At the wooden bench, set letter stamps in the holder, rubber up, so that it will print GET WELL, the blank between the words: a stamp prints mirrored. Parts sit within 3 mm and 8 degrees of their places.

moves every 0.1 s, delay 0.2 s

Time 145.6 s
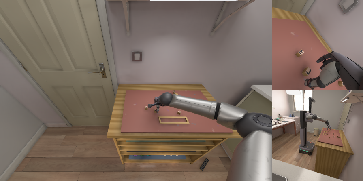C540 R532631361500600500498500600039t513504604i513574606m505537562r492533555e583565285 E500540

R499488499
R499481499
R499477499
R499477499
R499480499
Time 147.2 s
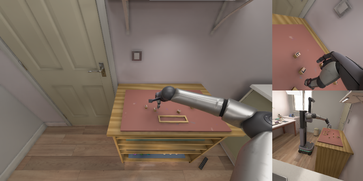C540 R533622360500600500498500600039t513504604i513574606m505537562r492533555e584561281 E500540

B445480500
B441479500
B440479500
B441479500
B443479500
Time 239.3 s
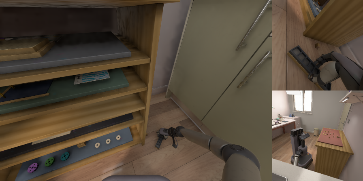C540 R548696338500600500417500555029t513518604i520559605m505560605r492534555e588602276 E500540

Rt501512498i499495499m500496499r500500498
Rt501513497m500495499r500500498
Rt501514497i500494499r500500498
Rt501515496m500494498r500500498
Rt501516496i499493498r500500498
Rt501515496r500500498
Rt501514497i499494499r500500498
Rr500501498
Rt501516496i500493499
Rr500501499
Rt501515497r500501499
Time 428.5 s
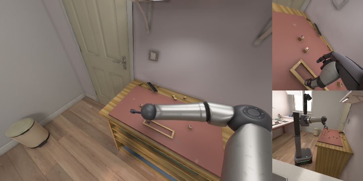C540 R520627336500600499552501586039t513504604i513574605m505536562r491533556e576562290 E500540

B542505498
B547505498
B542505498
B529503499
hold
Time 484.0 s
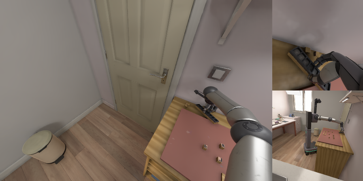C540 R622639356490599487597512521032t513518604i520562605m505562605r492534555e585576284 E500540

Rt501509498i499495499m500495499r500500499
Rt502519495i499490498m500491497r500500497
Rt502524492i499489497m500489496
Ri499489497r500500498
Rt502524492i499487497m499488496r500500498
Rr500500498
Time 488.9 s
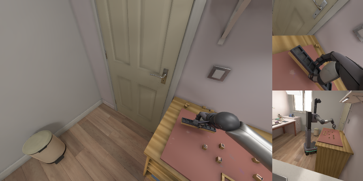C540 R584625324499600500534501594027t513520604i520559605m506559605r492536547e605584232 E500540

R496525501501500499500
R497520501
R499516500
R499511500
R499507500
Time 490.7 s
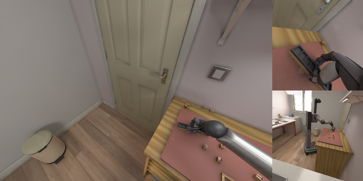C540 R583638325501600501534499594034t513517604i520563606m505563605r492536547e605584233 E500540

R499481501r500499505
R501475502r500499504
R504471507500501500500r500499504
R509471512500502500500
R515474519500503500500
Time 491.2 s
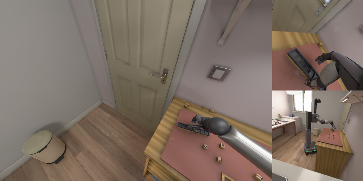C540 R584632325501600501534499594057t513505604i520574606m505574605r492534553e605584233 E500540

R519480524500503500500
R522487527500504500500
R523493529500504500500
R522497529500504500500
R520499527500503500500
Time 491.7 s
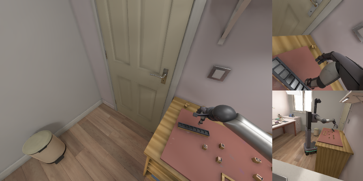C540 R591623334500600500538499592058t513504604i520574606m505574605r492534555e606580239 E500540

R517499522500503500500
R513499516
R507499509
hold
R500499501
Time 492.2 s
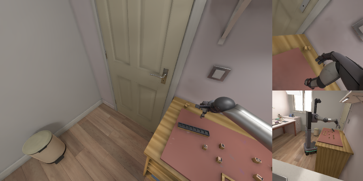C540 R599623343500600500542500591058t513504604i520574606m505574605r492534555e605575247 E500540

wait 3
Rt499498501i499502500m500496499
Rt499494501i497507500m499481492
Rt500489500i495512499m499469477
Rt500488498i494512498m500468466
Rm500481466
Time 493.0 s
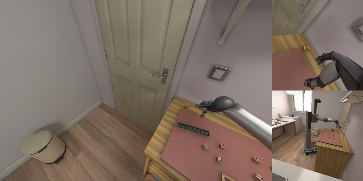C540 R599623344500600500542500591058t512502605i519577606m505568604r492534555e604575248 E500540

Ri498503499m500493482
Ri499501500m501498491
Rt500499500m500500496
hold
hold
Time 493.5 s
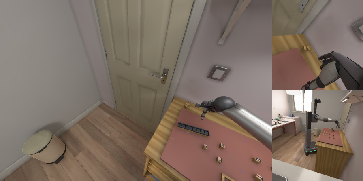C540 R599623344500600500542500591060t512490603i513589604m505537566r492534555e604575248 E500540

hold
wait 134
R503499501501506502500t500505501i500497501
R509499503502512504500t500515501i500489501
R516499505504521507500t500516501i500488501
R522500507507528509500t500513500i500489500
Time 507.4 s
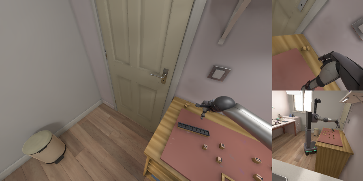C540 R600623344499600501545500589057t512492604i513586605m505537562r492534555e604575248 E500540

R527500509510535511500t500512500i500490500
R531500511513540512500t500506500i500489500
R534500512516544511500t500507500i500495500
R536500512519547510500i500496500
R536503512521549507500i500498500
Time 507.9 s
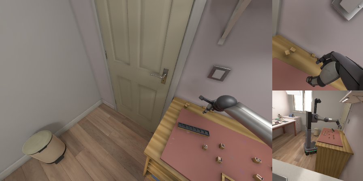C540 R610623348488598517580500560029t512511605i513567606m505537562r492534555e604574251 E500540

R536508512522549504500i500495499e493500523
R534517512521548501500t501510499i501487498m501500498r500500498e489501532
R531524512521546499500t500501500i499500500m501500500r500500501e485504539
R527528512519541497500t500499500r500500501e482509542
R523529510516536495500i499506501m500500501r500500501
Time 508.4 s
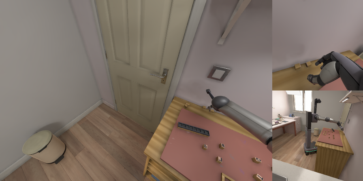C540 R626626354504587549600499494017t513518604i513558605m505537561r492534554e601573259 E500540

R517526508513528495500t500497500i500502500
R512521505509521496500
R507512503506512497500
hold
hold
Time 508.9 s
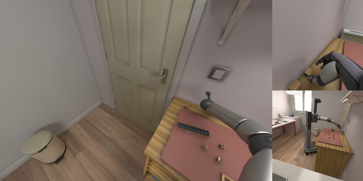C540 R636638358533575557587499451023t513515604i513564605m505537562r492534555e593578274 E500540

R499499499500501500500
hold
hold
hold
hold
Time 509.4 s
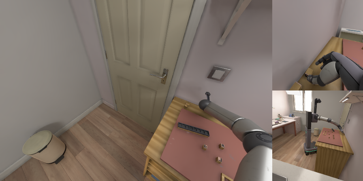C540 R637639359535574557585500448023t513514604i513564605m505537562r492534555e592579277 E500540

hold
R500498499
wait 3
R501505501t500505500i500496500
R503511503i500495500
R504515505500501500500t500505500i500495500
R504515506t500504500i500495500
R504513505t500501500i500498500
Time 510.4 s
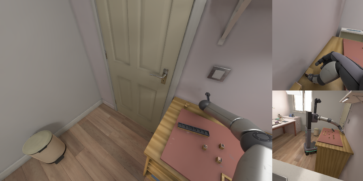C540 R638641359535574557585499448018t513518604i513560605m505537562r492534555e591580278 E500540

R503509504500501500500t500504499i500495499r500500499
R501505502t500507498i501493498m500500497r500500497
Rt500506499
hold
Rm500500497r500500498
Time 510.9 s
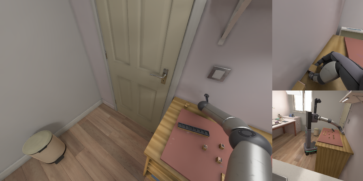C540 R639645361536574556585500447011t513522604i513555605m506537561r492534554e587584282 E500540

Rt500505499r500500498
Ri500495499m500500497r500500498
Rm500500497r500500498
hold
R499497500
R499493500r500501499
R499487500
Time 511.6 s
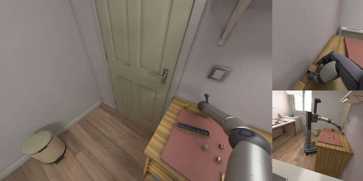C540 R639645361536574556585500447011t513523604i513555605m506537555r492534550e587584282 E500540

R499480499
R499475498
R499472498t500505499i501494499r500501499
R500472493500499500500
R500475485500498500500
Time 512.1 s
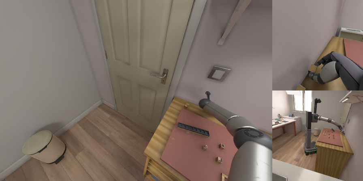C540 R639639361536574556585500447011t513523604i513555605m506537555r492535549e588581281 E500540

R500480473500496500500
R500486462500495500500e529494453
R499492453500494500500e530500442
R499496446500493500500e528508434
R499497442501492500500
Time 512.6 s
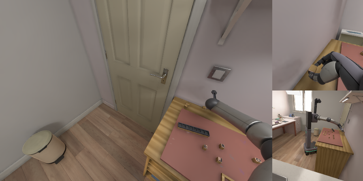C540 R639630352533575558587499451011t513522604i513555605m506537555r492536548e596575270 E500540

R499498440501491500500
R499502440500491500500
R499506441500492500500
R499512444500492500500
R499517450500493500500
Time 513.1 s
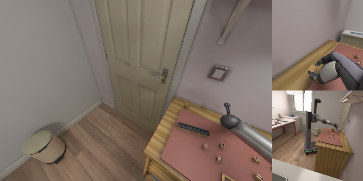C540 R639630328526574561592500461011t513522604i513555605m506537555r492536548e605581240 E500540

R499519458500494500500
R499518468500496500500e491507466
R499514479500497500500e494502479
hold
hold
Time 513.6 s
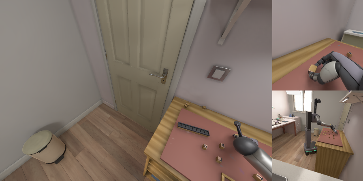C540 R639637310521574564595500470011t513522604i513555605m506537555r492536548e602589217 E500540

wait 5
R499500501
hold
hold
hold
R499502500
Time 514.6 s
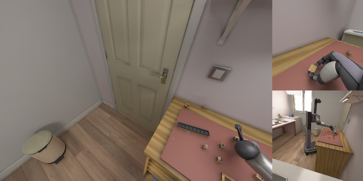C540 R639638308520574564596500471011t513522604i513555605m506537555r492536548e602589214 E500540

R499505500
R499506500
R499504500
R499502500
hold
hold
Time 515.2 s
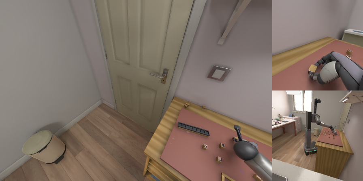C540 R639640308520574564596500470011t513522604i513555605m506537555r492536548e602589214 E500540

hold
Ri501495499
Rt500502500i500498500
Rt500499500i500501500
Rt500498500i500502500
Rt500496500i500503500
Rt500495500i500504500
R499497501i500506500m500500503r500499503
R499495501t500497500m500500505r500499504
R499492501m500500505r500499505
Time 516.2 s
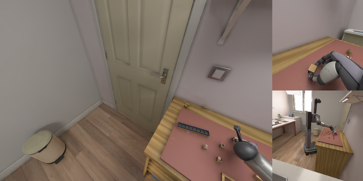C540 R639641308520574564596500471018t513518604i513559605m506537555r492536548e602589214 E500540

R499490500499500500500t500498500m500500505r500499504
R499489501497497501500r500499503
R500488501494493501500
R500489502487485502500r500500501
R500491503480477503500r500500501
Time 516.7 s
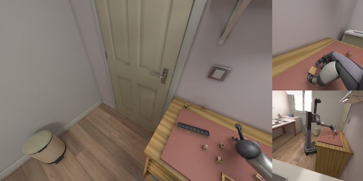C540 R639637308518576563596500472022t513515604i513563605m506537562r492534554e602589214 E500540

R500493505473469502500
R499495507468463499500
R498496508464457495500
R496497509462454490500
R494498508462452484500
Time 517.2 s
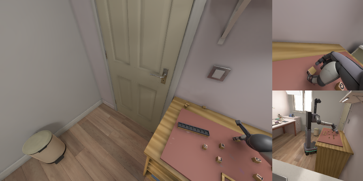C540 R639635309497593536599499511023t513515604i513563605m506537562r492534555e602585215 E500540

R493499508463452479500
R493500506467454475500
R492500505472456473500
R492502504478460472500
R493502502483464474500
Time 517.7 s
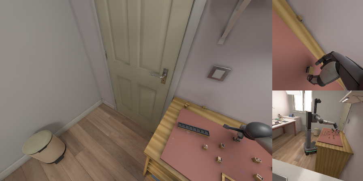C540 R637635310517598486569499572023t513515604i513563605m506537562r492534555e605581224 E500540

R494502501488472478500
R496501500492479484500
R497500501496488490500
hold
hold
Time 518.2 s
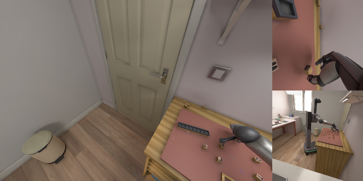C540 R636635311554582482531500595023t513515604i513563605m506537562r492534555e605580224 E500540

R499500500
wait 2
R501504499500499500500t500505500i500495500
R503508499
R504511498500499500500
R504512498500499500500t500504500i500495500
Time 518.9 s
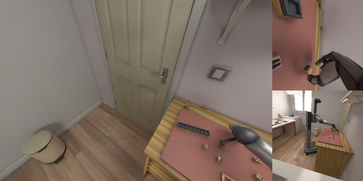C540 R636636311557581483528500596022t513516604i513562605m506537562r492534555e605580223 E500540

R503510499i500495500
R502507499500499500500t500503500
R501504500t500503500
Rt500501500i500498500
Rt500505499i501493498m500500498r500500498
